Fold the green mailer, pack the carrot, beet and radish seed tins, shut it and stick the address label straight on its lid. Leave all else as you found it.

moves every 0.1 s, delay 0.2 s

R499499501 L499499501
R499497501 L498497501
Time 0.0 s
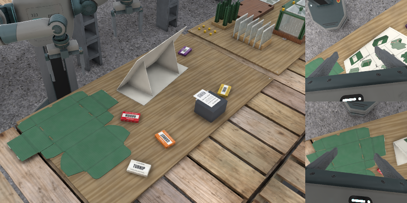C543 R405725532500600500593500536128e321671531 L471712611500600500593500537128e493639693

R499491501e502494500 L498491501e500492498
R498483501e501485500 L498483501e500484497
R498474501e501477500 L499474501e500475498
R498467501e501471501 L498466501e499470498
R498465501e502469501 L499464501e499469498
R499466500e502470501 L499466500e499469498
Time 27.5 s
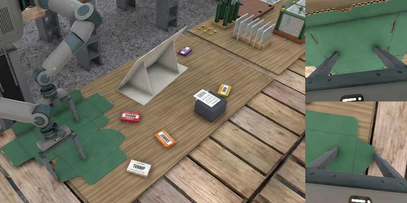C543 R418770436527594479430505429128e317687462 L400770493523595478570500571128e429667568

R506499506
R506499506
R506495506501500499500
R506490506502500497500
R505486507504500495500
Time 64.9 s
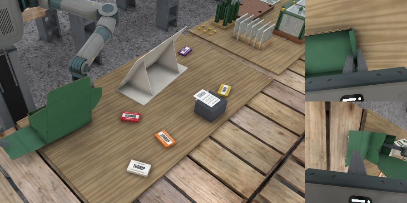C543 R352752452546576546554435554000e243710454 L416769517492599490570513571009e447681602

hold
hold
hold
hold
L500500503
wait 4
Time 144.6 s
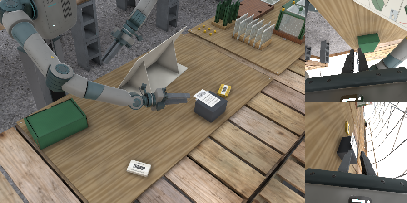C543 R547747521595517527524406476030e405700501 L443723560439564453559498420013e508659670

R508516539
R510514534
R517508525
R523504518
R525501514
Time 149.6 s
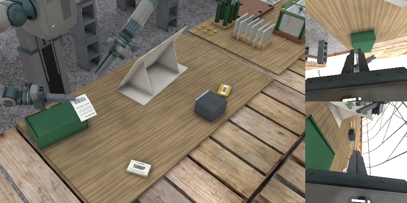C543 R415728498598513513515403481000e285666486 L436727538439564454559498419013e505662650

R426512508 L480509444499500499500e475515446
R438519508 L481509445e473516447
R457522508 L483507451e474514453
R473521507e500509497 L486506460e477513463
R486515505e500514497 L491504474e484509475
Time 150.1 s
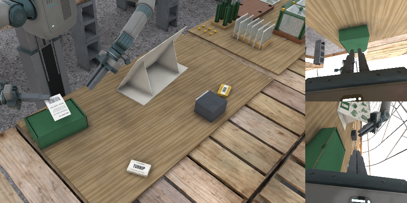C543 R387732501599512512515403480000e285646489 L429731517439565454559498419013e496667629

Le491505487
hold
hold
hold
hold
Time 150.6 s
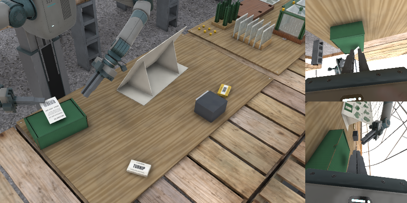C543 R382736502599512512514403480000e284649488 L426732508439565454559497419013e490670619

hold
hold
R501499502 L500498502
hold
hold
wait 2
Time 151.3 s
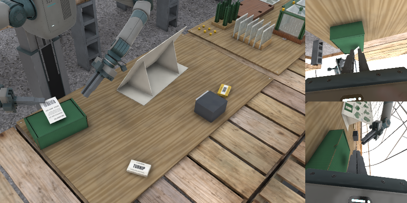C543 R382737502599512512514403480000e284649488 L426732508439565454559497419013e490669619

R500503503498499499500 L483506488
R499508505497498498500 L465513474e474512466
R499515504 L449520462e461515452
R498519502498499498500 L443523456e454517449
R499520502 L443526456e450521450
R500520502 L446530459e449526455
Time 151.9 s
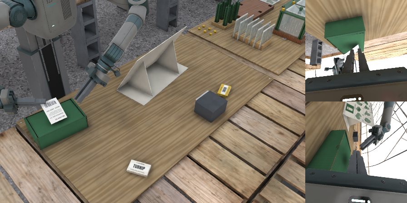C543 R382740503598511513513402483000e284653488 L416737500439565454559498419013e485672612

R500518503 L457528469e457525466
R500515502 L470525479e467522477
R500512502 L482518488499499500500
R500509502 L488514493
L493512496
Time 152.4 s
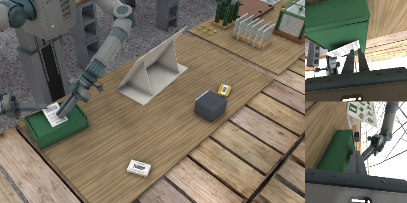C543 R382747503599510513512402483000e284661487 L399747487439565454559498419013e468680596

L496512499
L498509500
L499505502
L500499502
R499499501500500500513 L498494504
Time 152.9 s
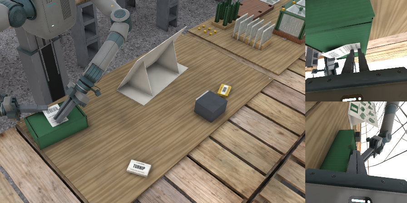C543 R382749503599510513512402483000e284664487 L396751485439564453559497419013e464684594

R499498501 L492493512
R499497501 L486495520e508484503
R499498501 L487502520e507490504
R498497501 L491509515e502499501
R495497501 L495510508
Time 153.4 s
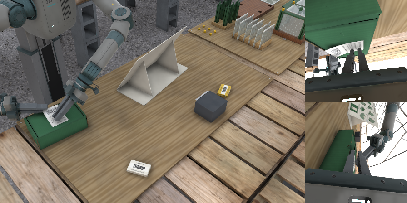C543 R382748503599510513512402483012e284663487 L394750488439564453559497420013e466682595

R491498500 L497507504
R483498500
R475499498
R468500496
R464498494500500500513 L500505502
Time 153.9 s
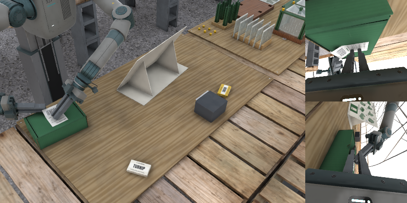C543 R379748503599510513512402483013e284662487 L392751490439563453559497420013e467681596

R463490490 L500499503
R465480485500500500520 L498494505
R464475480 L491493512
R465471478500500500513 L485495519
R466468478 L485502520
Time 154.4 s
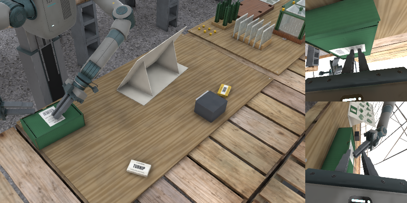C543 R366745499599510513512402483038e284656487 L393751491439564453559497420013e467681596

R468467479499500500509 L491509516
R472470480 L496510509
R476475483 L498506504
R484483489 L499499503
L498494504e499490499
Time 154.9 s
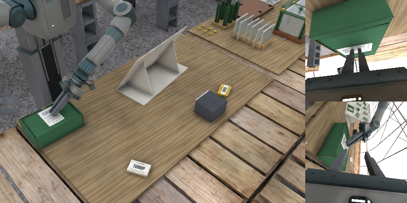C543 R354734490599511513513402484060e286642489 L388751496439564453559497420013e469677597

L492493512e500481499
L486495520e500477499
L486502521e498486497
R499498502 L490509515
L495510508
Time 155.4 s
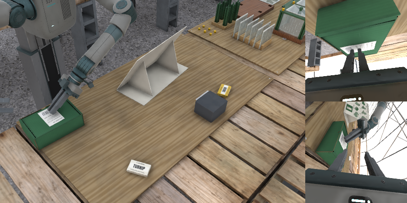C543 R351731488599511513513402484060e287639489 L386750499439564453559497420013e469673597

hold
hold
hold
hold
hold
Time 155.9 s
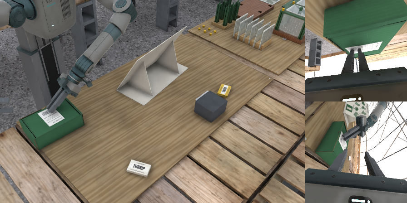C543 R351730488599511513513402484060e287639489 L384751502439563452559497420013e469671597

hold
R500500500
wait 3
L500497502
L502487503
L509471505
L518454508501500500510e514469512
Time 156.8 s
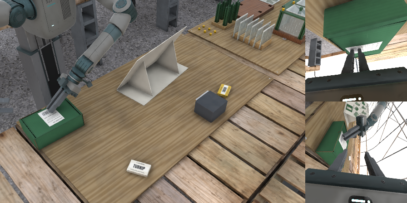C543 R351731488599511513513402484060e287639489 L384751502439563452559497420013e469672597

L530447512
L538447515500500500514
L545452516
L548455517500501500515
L551458518
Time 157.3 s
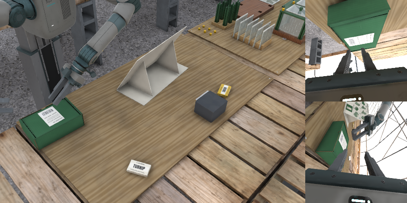C543 R351731488599511513513402484060e287639489 L392737504440564453560498420037e475661602

L550459518500501500508e528491536
L545464517
L537470514
L524480510
hold
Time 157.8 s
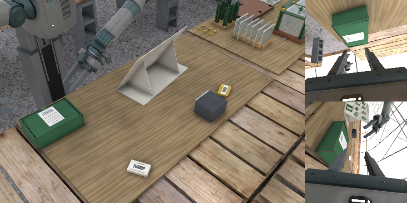C543 R351731488599511513513402484060e287639489 L411721510439564453559497419060e487655616

hold
hold
hold
hold
hold
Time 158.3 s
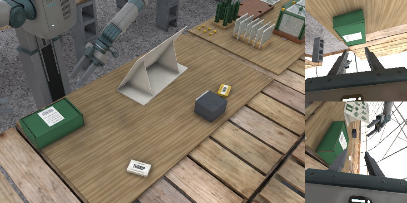C543 R351731488599511513513402484060e287639489 L417716512439564454559497419060e490655621

hold
hold
hold
hold
hold
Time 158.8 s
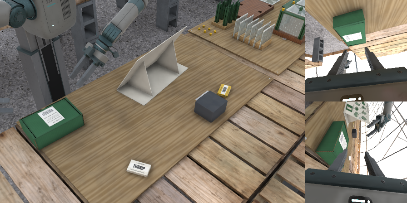C543 R351731488599511513513402484060e287639489 L417716512439564454559497419060e490655621

hold
hold
hold
hold
hold
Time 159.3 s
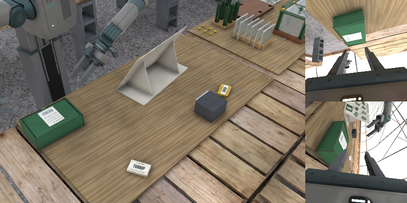C543 R351731488599511513513402484060e287639489 L417716512439564454559497419060e490655621

done
